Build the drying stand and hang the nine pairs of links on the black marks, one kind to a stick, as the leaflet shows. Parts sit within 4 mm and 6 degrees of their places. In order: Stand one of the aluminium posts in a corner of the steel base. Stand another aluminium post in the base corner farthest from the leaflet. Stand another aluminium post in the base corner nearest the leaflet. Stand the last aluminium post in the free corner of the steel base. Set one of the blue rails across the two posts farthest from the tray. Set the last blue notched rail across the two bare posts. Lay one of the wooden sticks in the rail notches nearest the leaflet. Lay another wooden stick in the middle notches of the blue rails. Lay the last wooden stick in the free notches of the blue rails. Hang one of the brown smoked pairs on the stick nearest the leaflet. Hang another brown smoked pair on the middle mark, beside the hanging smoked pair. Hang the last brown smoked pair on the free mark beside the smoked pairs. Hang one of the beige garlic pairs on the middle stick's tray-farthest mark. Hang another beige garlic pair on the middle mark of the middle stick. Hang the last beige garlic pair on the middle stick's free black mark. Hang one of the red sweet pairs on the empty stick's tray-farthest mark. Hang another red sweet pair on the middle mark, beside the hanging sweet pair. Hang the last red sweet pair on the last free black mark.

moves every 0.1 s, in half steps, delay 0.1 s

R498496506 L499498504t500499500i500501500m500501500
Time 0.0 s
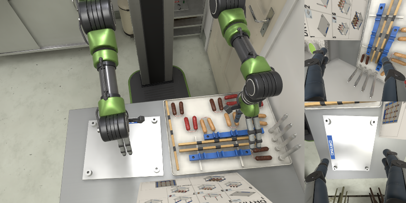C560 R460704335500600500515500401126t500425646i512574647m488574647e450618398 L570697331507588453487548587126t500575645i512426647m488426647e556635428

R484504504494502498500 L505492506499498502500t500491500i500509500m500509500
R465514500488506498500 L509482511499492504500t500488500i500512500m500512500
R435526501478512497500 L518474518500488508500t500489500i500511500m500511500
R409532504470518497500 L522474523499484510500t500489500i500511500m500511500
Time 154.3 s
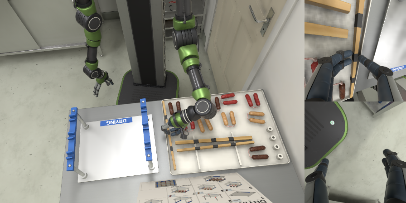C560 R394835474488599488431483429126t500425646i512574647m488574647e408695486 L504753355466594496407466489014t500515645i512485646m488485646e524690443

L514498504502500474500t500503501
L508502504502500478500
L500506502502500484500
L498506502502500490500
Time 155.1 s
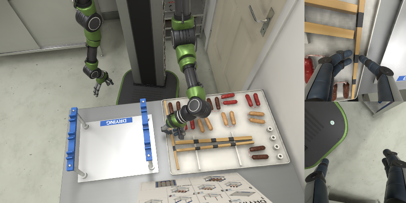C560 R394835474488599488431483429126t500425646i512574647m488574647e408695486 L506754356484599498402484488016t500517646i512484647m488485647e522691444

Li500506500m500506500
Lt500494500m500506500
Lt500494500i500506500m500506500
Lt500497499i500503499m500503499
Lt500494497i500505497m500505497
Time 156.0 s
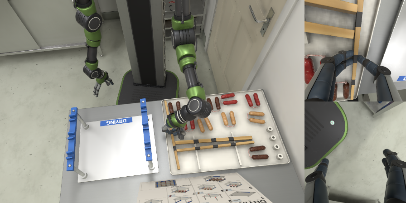C560 R394835474488599488431483429126t500425646i512574647m488574647e408695486 L506754356484599498402484488006t500512645i512489647m488489647e522691444

L500450502500504500500m500508497
L498422502500520500500
L496400498498538498500
L494386496494552498500
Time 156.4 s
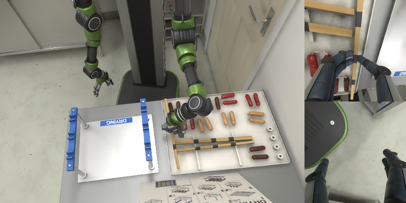C560 R394835474488599488431483429126t500425646i512574647m488574647e408695486 L506748356484599499402484492006t500512645i512489647m488489647e522691444

L492380492484554498500
L488376488468544500500
L482376482452534502500
L474380476444530503500
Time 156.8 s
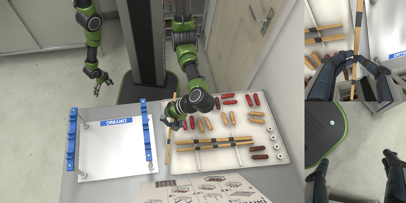C560 R394835474488599488431483429126t500425646i512574647m488574647e408695486 L505728354484599494403486522006t500512645i512489647m488489647e522689439

L470388470440530501500
L466398466442534497500
L464408462442536493500
L462418462444536487500
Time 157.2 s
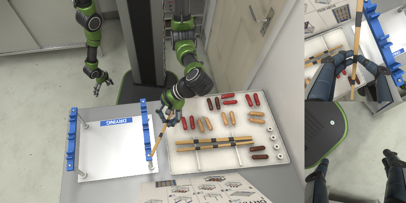C560 R394835474488599488431483429126t500425646i512574647m488574647e408695486 L500708348480591464409497542006t500512645i512489647m488489647e521690441

L464428462446536483500
L468438466450536477500
L472446468452536471500
L476454472452534467500
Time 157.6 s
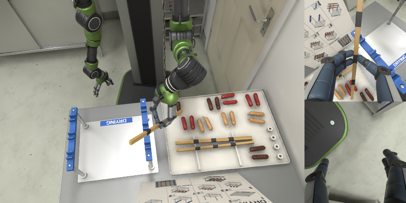C560 R394835474488599488431483429126t500425646i512574647m488574647e408695486 L494695341478578441422522558006t500512645i512489647m488489647e519689439

L480460474454532462500
L484466476456532460500
L488468478460532456500
L492472480462532454500
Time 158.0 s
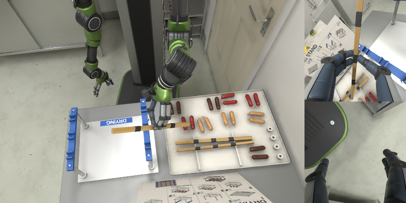C560 R394835474488599488431483429126t500425646i512574647m488574647e408695486 L490688335480564426442554561006t500512645i512489647m488489647e517689439

L494474482463530450500
L496478484467530448500
L496478486471530446500
L500478488475532446500
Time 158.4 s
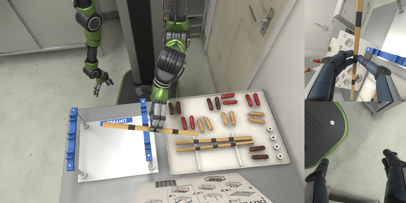C560 R394835474488599488431483429126t500425646i512574647m488574647e408695486 L489683332482552416473579555006t500512645i512489647m488489647e514689439

L500478490479530444500
L502480490483530442500
L502480492485530440500
L502480492489530440500
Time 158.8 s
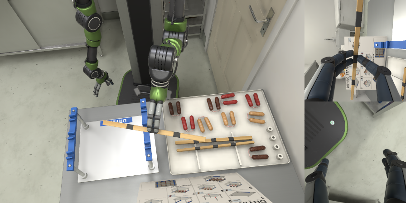C560 R394835474488599488431483429126t500425646i512574647m488574647e408695486 L488680329482547414506588547006t500512645i512489647m488489647e512688438

L502480494493528440500
L502480494497528438500
L504480496501526438500
L504478496505526438500
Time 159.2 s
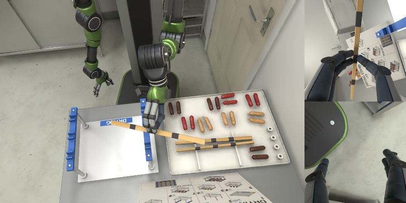C560 R394835474488599488431483429126t500425646i512574647m488574647e408695486 L489676327483549414549580536006t500512645i512489647m488489647e509687435

L504476496509524438500
L500474498513524438500
L500474498515522438500
L498470500519522440500
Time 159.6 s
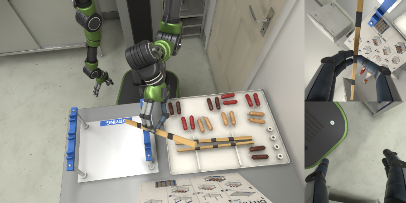C560 R394835474488599488431483429126t500425646i512574647m488574647e408695486 L490673327490558419579554529006t500512645i512489647m488489647e504684430

L496470500521522440500
L490464500525522442500
L484460500529524444500t500494498i500508497m500508496
L474454498533524448500
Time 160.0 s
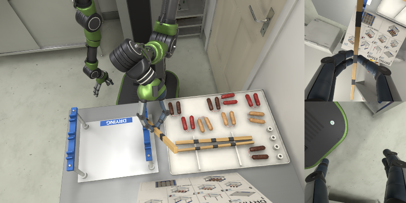C560 R394835474488599488431483429126t500425646i512574647m488574647e408695486 L489669326501568426595523523006t500512645i512489647m488489647e498680425

L464450496537528452500
L448446491540532460500
L432446487542538468500
L416452479544544480500
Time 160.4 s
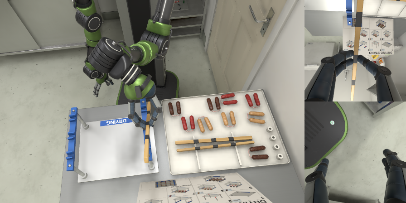C560 R394835474488599488431483429126t500425646i512574647m488574647e408695486 L483660326514581443599486505006t500512645i512489647m488490646e490672416

L404464475546548488500
L400484477548548496500
L400506487548546500500
L410532503550546503500
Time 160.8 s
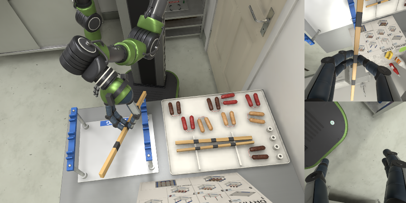C560 R394835474488599488431483429126t500425646i512574647m488574647e408695486 L467655322511592463594479474006t500512645i512489647m488490646e480658406

L422554515550546503500
L438568519542548502500
L450574515532552502500
L462578506520558502500
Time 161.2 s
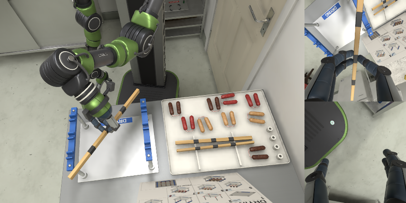C560 R394835474488599488431483429126t500425646i512574647m488574647e408695486 L453662323504599490583491445006t500512645i512489647m488490646e476650403

L468582496510564502500
L474586490504566502500
L478590490502566502500
L486590492500562504500
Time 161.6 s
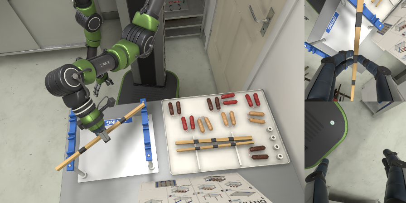C560 R394835474488599488431483429126t500425646i512574647m488574647e408695486 L446677323502600499558498418006t500512645i512489647m488490646e477654405

L490588494500558504500
L494582496500550504500
L498572498500540502500
L500558500500530502500
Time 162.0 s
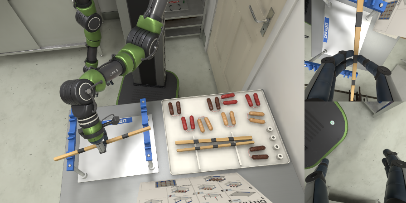C560 R394835474488599488431483429126t500425646i512574647m488574647e408695486 L443692322501600500526500403006t500512645i512489647m488490646e481662409

L502542502500522502500
L502524502
hold
hold
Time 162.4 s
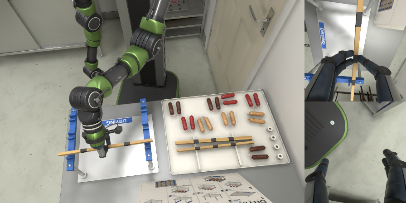C560 R394835474488599488431483429126t500425646i512574647m488574647e408695486 L443700321501600500512500401006t500512645i512489647m488490646e484665411

hold
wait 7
L504498502
hold
hold
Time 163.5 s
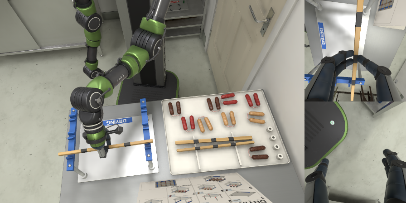C560 R394835474488599488431483429126t500425646i512574647m488574647e408695486 L443701321500600500511500401006t500512645i512489647m488490646e484665411

hold
L500498502500502500500
L496498502
L492500502
L490500500
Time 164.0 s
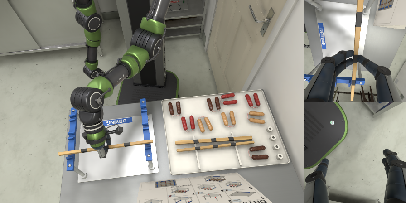C560 R394835474488599488431483429126t500425646i512574647m488574647e408695486 L443701321500600500510500400006t500512645i512489647m488490646e484665411

L488502500502500500500
L488502500m500507498
L488502502
L488500502
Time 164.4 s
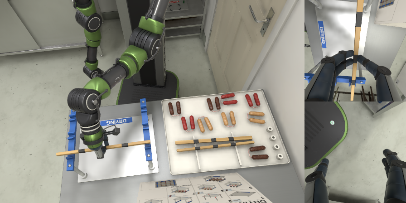C560 R394835474488599488431483429126t500425646i512574647m488574647e408695486 L440702321500600501510501400006t500512645i512489647m488490647e483664411

L488500500500500500500
L488500500
L488500500502502500500
L488502502
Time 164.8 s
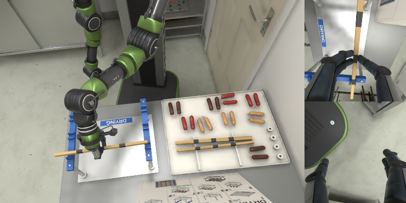C560 R394835474488599488431483429126t500425646i512574647m488574647e408695486 L438702321500600501510501400006t500512645i512489647m488490647e481662410

L488502500
L488502500
L488500500502500500500
L488500502
